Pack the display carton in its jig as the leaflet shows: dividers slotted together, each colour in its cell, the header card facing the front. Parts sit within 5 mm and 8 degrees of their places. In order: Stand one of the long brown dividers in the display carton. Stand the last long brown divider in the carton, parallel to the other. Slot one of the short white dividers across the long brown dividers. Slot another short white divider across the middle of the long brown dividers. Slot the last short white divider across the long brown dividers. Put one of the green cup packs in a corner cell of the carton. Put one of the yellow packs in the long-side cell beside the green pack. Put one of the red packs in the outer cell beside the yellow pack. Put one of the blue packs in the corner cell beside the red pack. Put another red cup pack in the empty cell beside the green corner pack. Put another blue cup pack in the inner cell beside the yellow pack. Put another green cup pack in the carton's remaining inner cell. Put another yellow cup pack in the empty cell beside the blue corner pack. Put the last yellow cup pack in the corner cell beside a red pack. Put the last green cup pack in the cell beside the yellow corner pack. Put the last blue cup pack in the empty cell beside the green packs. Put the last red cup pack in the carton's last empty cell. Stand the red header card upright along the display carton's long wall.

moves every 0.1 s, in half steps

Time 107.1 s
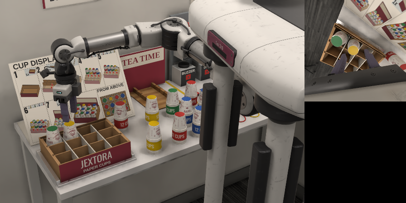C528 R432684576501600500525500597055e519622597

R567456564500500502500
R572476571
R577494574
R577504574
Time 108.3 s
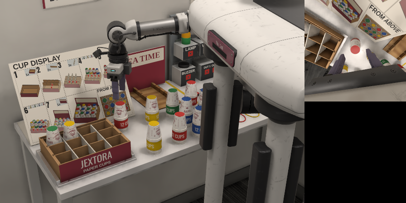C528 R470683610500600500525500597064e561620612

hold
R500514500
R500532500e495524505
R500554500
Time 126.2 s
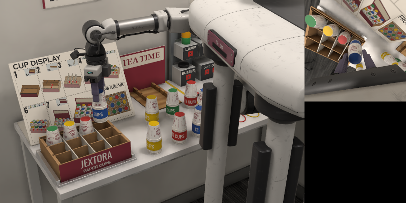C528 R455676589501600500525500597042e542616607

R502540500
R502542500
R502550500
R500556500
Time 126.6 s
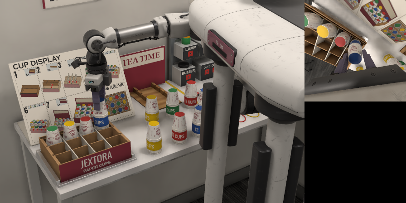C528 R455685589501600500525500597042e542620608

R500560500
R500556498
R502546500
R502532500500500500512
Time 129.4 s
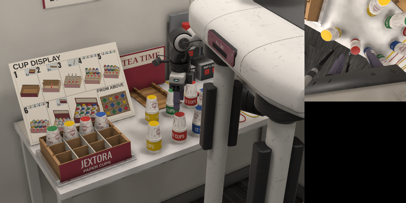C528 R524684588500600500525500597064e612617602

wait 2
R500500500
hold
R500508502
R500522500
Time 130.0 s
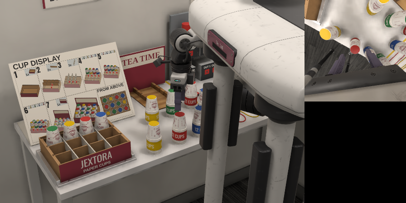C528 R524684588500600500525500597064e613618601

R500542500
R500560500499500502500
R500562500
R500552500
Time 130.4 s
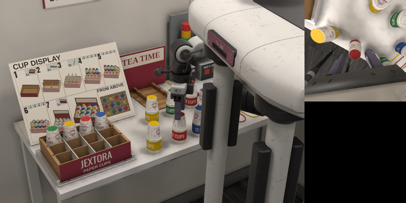C528 R524695588500600500525501597064e612623603

R500534498
hold
hold
hold
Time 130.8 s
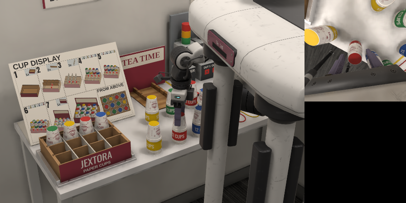C528 R524699588499600500525500597064e612625604

R500500500500500500475
hold
hold
hold
hold
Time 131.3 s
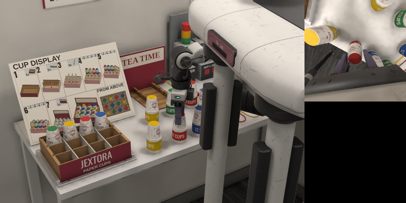C528 R524699588499600500525500597047e612625604

hold
hold
hold
R500500500500500500496
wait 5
R500484500e500498498
R498464500e501488496
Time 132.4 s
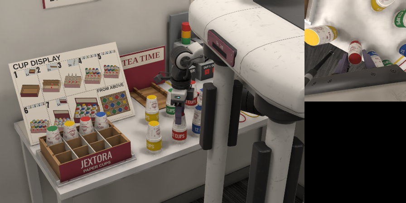C528 R524698588499600500525501597042e612624604

R494438501e501476494
R488418501
R475404498
R459402493501500498500
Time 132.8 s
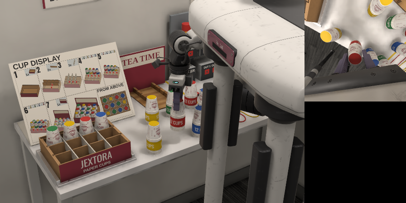C528 R521683588499600500525500597042e611618602

R441412485
R427424476e411474525
R413442469500500500506e397498535
R404460467e388496529
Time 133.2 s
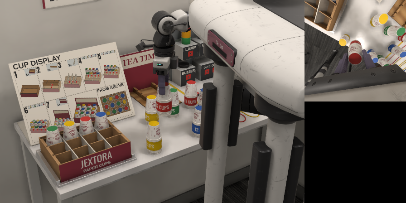C528 R507667584500600501525499597042e594612607

R399480464
R396492461e378500515
R394504459e374524514
R396514461498500500500e378524504
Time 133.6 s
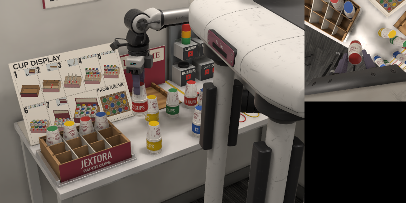C528 R487664577501600501525499597042e570612611

R399520462e385512492
R398522460
R398526460
R398526460
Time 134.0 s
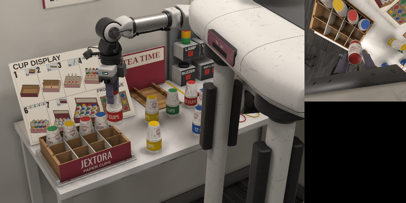C528 R466669569501600500525500597042e547614608

R398524460
R398520459
R396520459500500500500
R398518460
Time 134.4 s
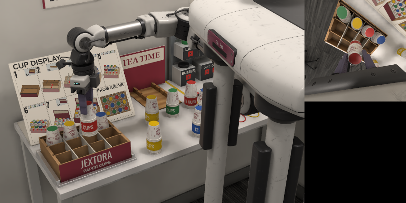C528 R445673561501600500525500597042e526617600

R402516461
R409512464
R430510473
R453506482
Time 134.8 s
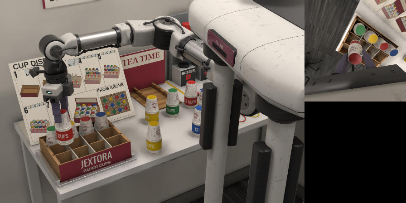C528 R427676554502600500525500597042e510620589

R476504493
hold
hold
hold
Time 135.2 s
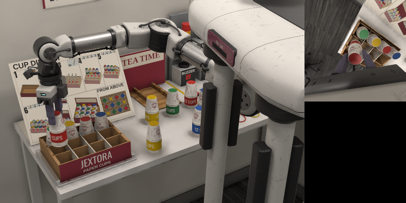C528 R424676553501600500525500597042e507620587

R500512500
R500526500500500502500
R500536500
R500540502
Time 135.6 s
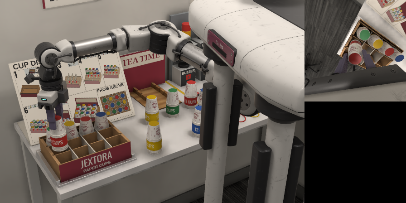C528 R424681553500600500525500597042e508622587

R500548500
R500556500
R500558500
R500554500
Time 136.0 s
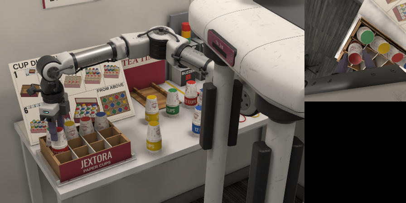C528 R424691553500600500525500597042e507627588

R500544500
R500530500500498500512
R502516500
hold
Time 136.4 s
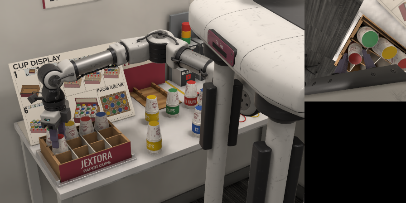C528 R424698553500600500524500597042e507631588

hold
hold
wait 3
R498484500
R500464502
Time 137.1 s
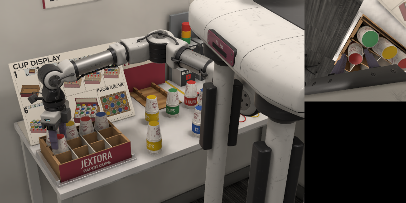C528 R424697553500600500524500597054e507630588

R507438503
R522422507500502500510
R547418516
R570428527500500500500
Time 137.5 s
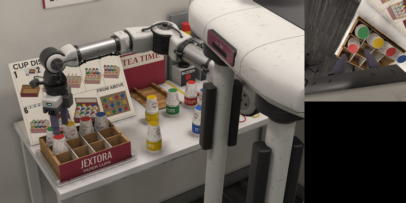C528 R429683555500600500525500597054e511622591

R588446535
R597462537e589476555
R604476539e595484554
R606486541e598488549
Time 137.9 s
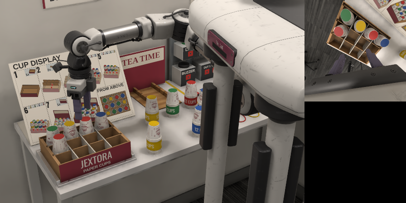C528 R445675560499600500524500597064e529617601

R607494543e603494545
R607498543
R607504543
R607506543
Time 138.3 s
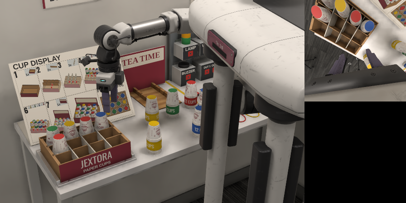C528 R469673569499600500524500597064e550615609

R607510543
R605512543
R605514543
R605514543
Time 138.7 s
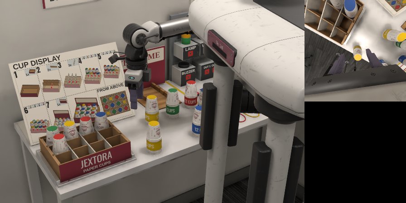C528 R490676578500600500524500597064e573617612

R605516543
R602516541e624526485
R602518541e622528475
R603516543e621528465
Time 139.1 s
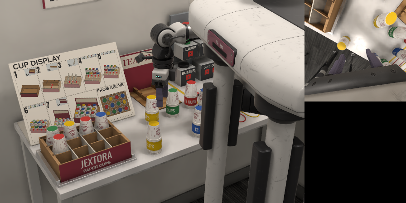C528 R511679586500600500524500597064e598622609

R603516543e619528455
R603516543502500500500e617530446
R598516542
R590514540
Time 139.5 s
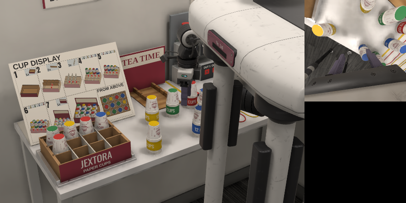C528 R532682594500600500524500597064e622628598

R569510531
R546506522
R523504511
hold
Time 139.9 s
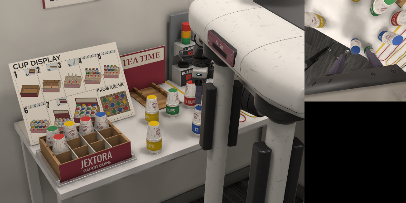C528 R543684599500600500524500597064e632631590

hold
hold
R500514500
R502530500
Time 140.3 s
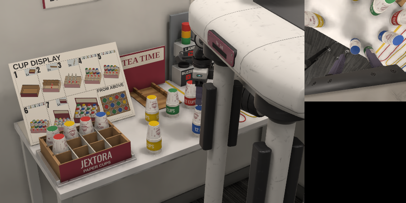C528 R543684599500600500524500597064e632631590

R502552500
R500564500
R500560500
R500544500
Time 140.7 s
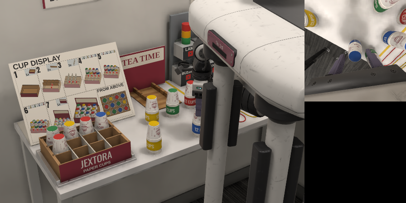C528 R543697599500600500524500597064e633636591

R500524500
hold
hold
R500498500500500500475
hold
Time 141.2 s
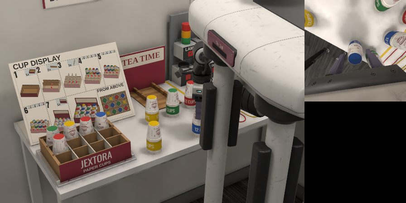C528 R543699599500600500524500597064e633638591

hold
hold
hold
hold
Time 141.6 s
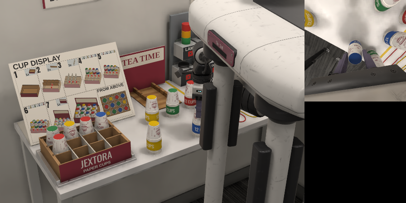C528 R543699599500600500524500597043e633637591

hold
hold
R498486500500500500496
R496466499
R483442496
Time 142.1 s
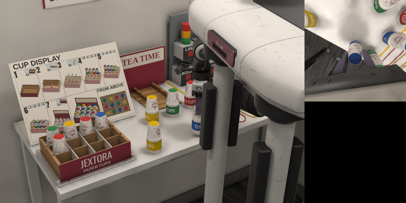C528 R542695599500600500524500597042e632636591

R465426492
R443422487
R428426482
R417434479e412462552
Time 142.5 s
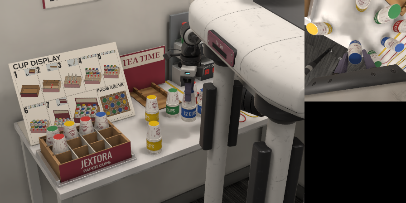C528 R530679596500600500524500597042e622627598

R410440474e405462549
R407450471
R402458468
R399468466
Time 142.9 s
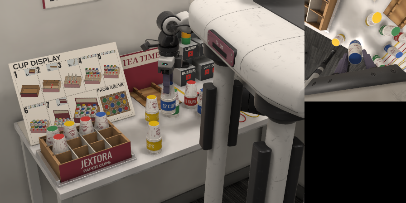C528 R511669590501600500524499597042e602619607

R399476462
R398482460
R398488459
R398494459
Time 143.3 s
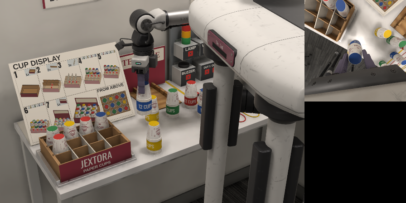C528 R493666584501600501524499597042e579612610

R398498459498500500500
R398502459
R398504459
R397508457
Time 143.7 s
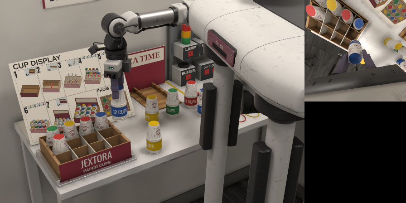C528 R472666576501600500524500597042e555611609

R397514457e394512476
R400520458e394516470
R402524460e399520466
R406528461
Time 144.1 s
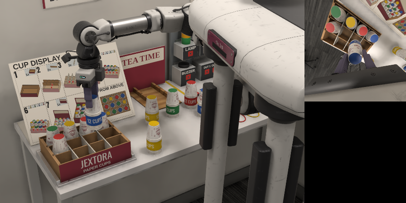C528 R449670566501600500524500597042e534613603

R415530463
R436528472
R457520482
R478510493
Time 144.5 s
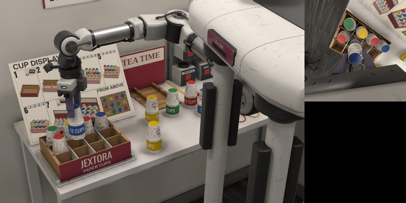C528 R437675561500600500524500597042e521617596

hold
hold
hold
R502514500
R502530500
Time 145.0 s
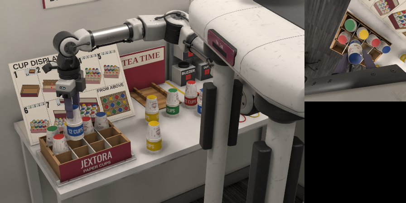C528 R437676561500600500524500597042e520617596

R502542500
R500544500502500500500
R500548500
R502556500
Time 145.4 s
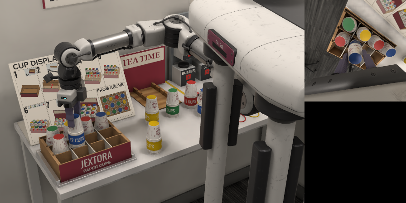C528 R437683561500600501524499597042e519621597

R500560500
R500556500
R500546498
R502532500500500500512
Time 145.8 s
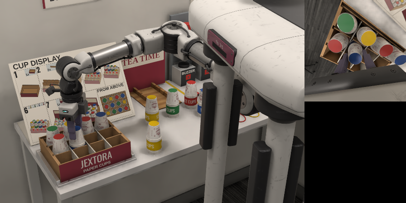C528 R437696561501600501524499597042e518626598

R500516500
hold
hold
R500500500
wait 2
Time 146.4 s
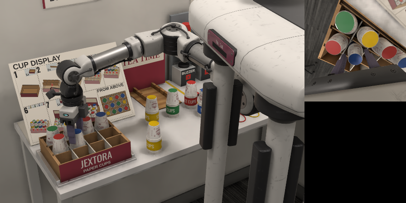C528 R437698561501600501524499597054e518628598

R500482500
R502462501
R508432508
R519418520500500500510
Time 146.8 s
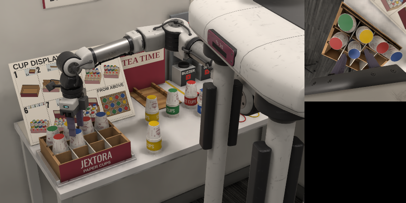C528 R438691562501600501524499597054e519624598

R540416540
R563432557
R578454570
R586470576
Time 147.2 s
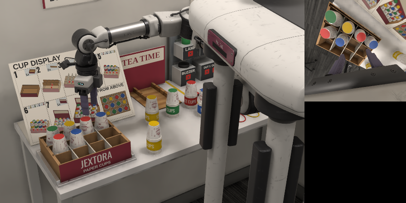C528 R451676573500600501524499597064e533616603

R588484578
R590492577
R590500577
R590504577
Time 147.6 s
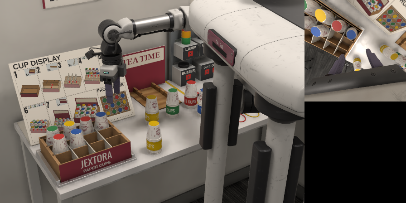C528 R470675589500600501524499597064e554615610

R588506578e607516518
R588510578e601518511
R589512580
R587514580500500500500
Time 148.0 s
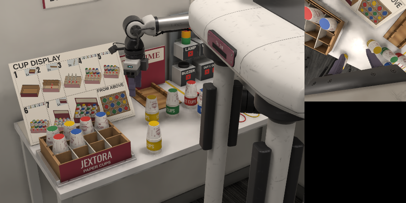C528 R488677604500600500524500597064e575618612

R585514581
R585516581
R585518581
R583518581
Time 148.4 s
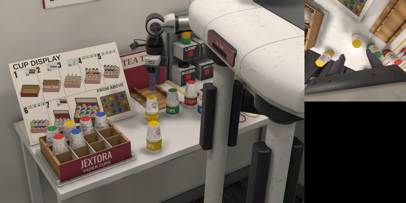C528 R505680620500600500524500597064e593621610

R581518580
R575518575
R559516558
R539510542
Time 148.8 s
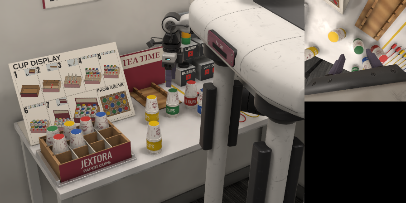C528 R519683633500600500524500597064e605624607

R517504521
R506502507
R500500500
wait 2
R500514500
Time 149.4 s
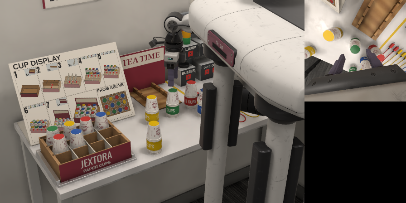C528 R520684635500600500524500597064e606625607

R500532500
R500554500
R498564500
R500560500
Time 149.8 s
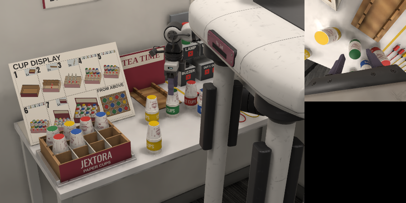C528 R520695635500600500524500597064e606629607

R500544500
R500524500
hold
hold
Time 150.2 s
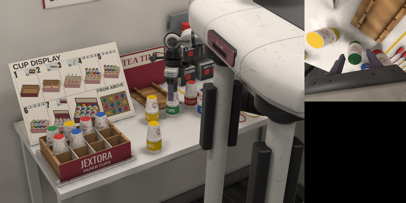C528 R520699635500600500524500597064e606632608

R500500500500500500475
hold
hold
hold
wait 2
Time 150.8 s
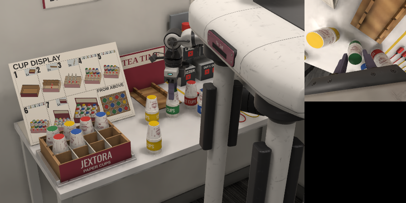C528 R520699635500600500524500597044e606632608

hold
hold
R500482500500500500496
R501462498
R504434491
